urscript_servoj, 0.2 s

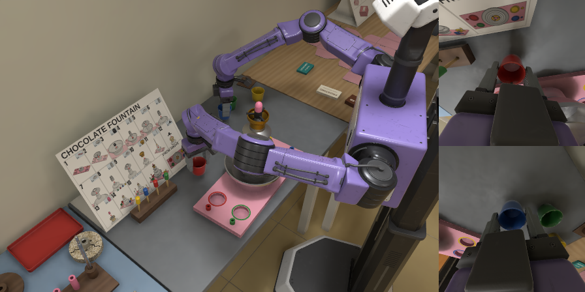R joints 106 31 52 74 -45 -78 26, 602 -231 78, 1 0 -100, 48 -88 1, 56. L joints 100 11 57 64 -43 -80 28, 598 73 66, 0 0 -100, -63 -77 0, 56. Torso joints 742. Base. Camera 208 963 1116, 23 -67 -71, -95 -33 0
servoj([1.8477, 0.5465, 0.8989, 1.2907, -0.7931, -1.3535, 0.4620]) # right
rq_move(104) # right
servoj([1.7478, 0.1862, 0.9863, 1.1116, -0.7480, -1.3918, 0.4943]) # left
rq_move(104) # left
set_torso([0.742])
set_base([0.000, 0.000, 0.0000])

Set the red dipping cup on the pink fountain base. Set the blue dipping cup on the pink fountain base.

servoj([2.0022, 0.6172, 0.8637, 1.6049, -0.8242, -1.3439, 0.6585]) # right
rq_move(131) # right
servoj([1.7762, 0.3151, 1.0169, 1.2116, -0.7887, -1.4222, 0.2878]) # left
rq_move(131) # left
set_base([0.000, 0.000, 0.0006])
